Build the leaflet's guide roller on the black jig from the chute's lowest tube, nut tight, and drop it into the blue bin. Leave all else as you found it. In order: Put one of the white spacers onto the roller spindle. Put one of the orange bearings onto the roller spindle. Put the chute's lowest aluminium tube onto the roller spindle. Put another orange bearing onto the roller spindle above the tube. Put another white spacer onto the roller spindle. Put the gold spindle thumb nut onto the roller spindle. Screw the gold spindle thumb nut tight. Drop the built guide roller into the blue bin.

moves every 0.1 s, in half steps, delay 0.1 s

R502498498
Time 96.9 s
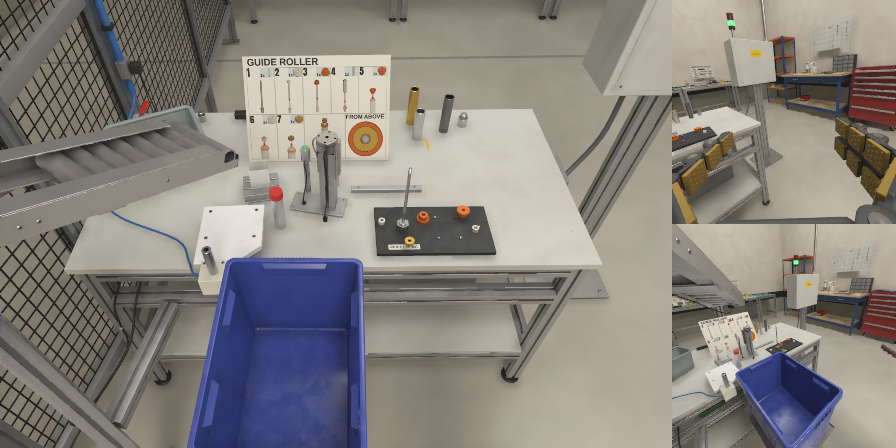C549 R591683292566507575574504433132e539576247

B501499501
B505497503
B509495507
R504498501 B514492511
B519489514
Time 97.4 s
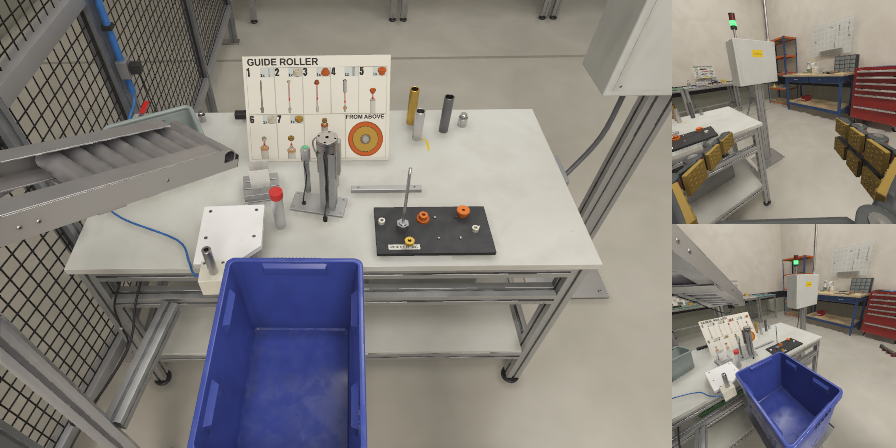C549 R591683295565507576576504435132e540576250

B524486517
B529484520
B533482524
B537480527
B540478529
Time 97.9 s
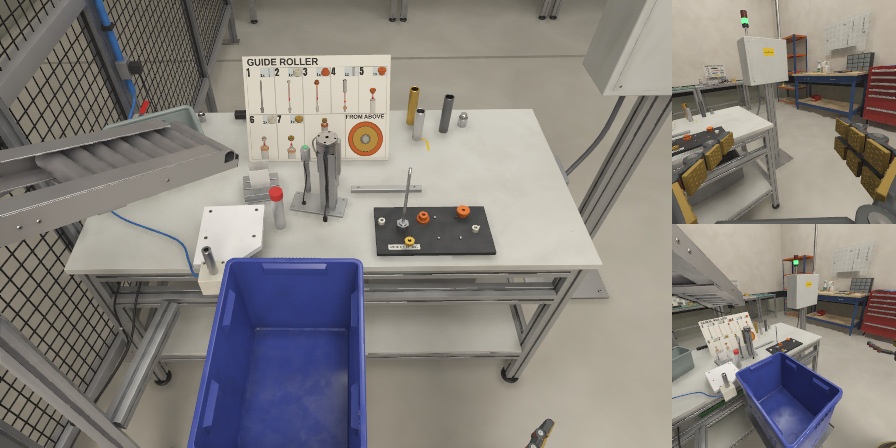C549 R589683311559507580580504441132e542576262

B543476531
B545475533
B548473534
B550473535
B551472536
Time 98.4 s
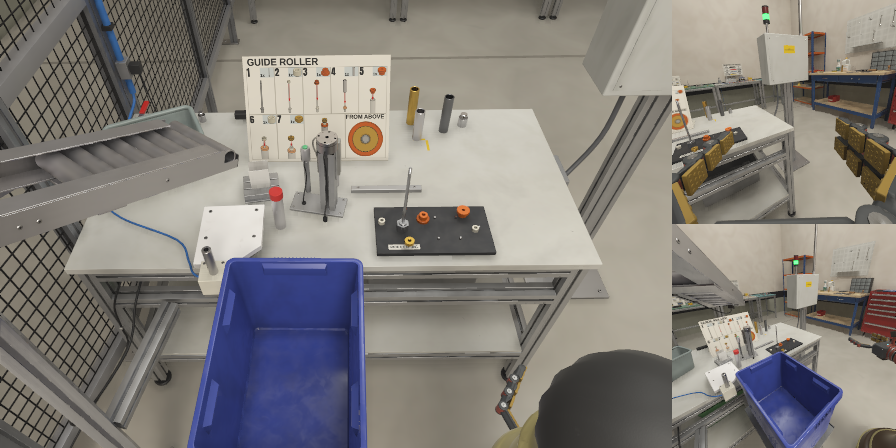C549 R585683335550507587587504450132e544576281

B551472537
B551472537
B551472537
B550473536
B549474535
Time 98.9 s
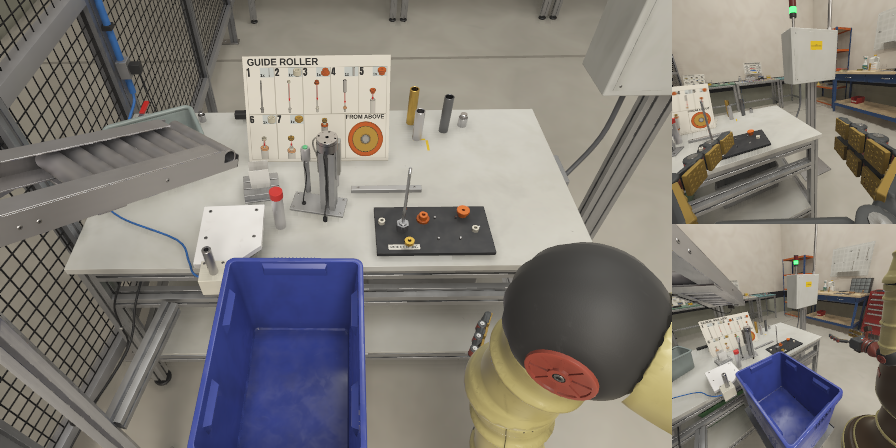C549 R577683361538507592592504462132e543576302

B547475534
B544475532
B541477530
B538479527
B534481525
